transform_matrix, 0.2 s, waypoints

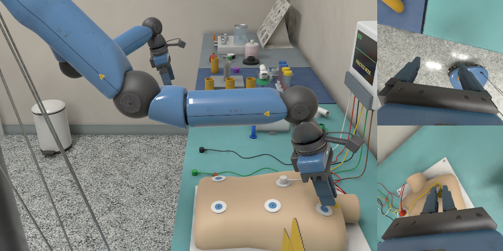R 671 -462 126, 33 -15 -93, -63 -77 -10, 16. L 504 376 124, 24 -1 -97, -27 -96 -6, 94. Base. Camera 227 -1056 633, 21 88 -43, 97 -25 -3
right matrix: 0.702 -0.631 0.330 0.671 -0.622 -0.769 -0.147 -0.462 0.347 -0.102 -0.932 0.126; gripper: 0.016
left matrix: 0.931 -0.273 0.243 0.504 -0.280 -0.960 -0.006 0.376 0.235 -0.062 -0.970 0.124; gripper: 0.094
base: 0.000 0.000 0.000

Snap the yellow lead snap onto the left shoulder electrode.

right matrix: 0.701 -0.631 0.332 0.676 -0.622 -0.769 -0.149 -0.465 0.349 -0.102 -0.931 0.116; gripper: 0.000
